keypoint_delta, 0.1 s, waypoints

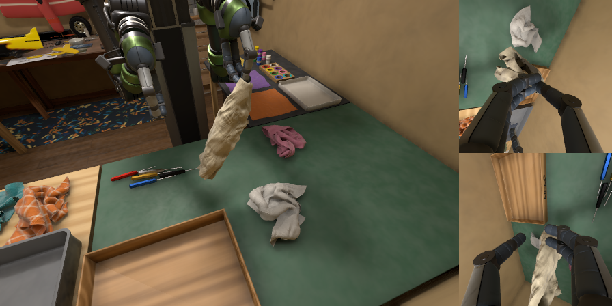R -170 249 392, 16 88 -44, -28 47 83, 31, tips 0 -25 145, 12 23 146, -12 23 147. L 24 207 458, 17 85 -50, 53 -50 -69, 0, tips 0 3 144, 12 0 145, -12 -6 148. Base. Camera 600, -3 70 72, 100 4 0

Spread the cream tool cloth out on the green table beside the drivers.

R491501498498502503501497496t500499500i500500500m500500500 L492496498501496496496501503t500476484i500516491m500525486 B500500500
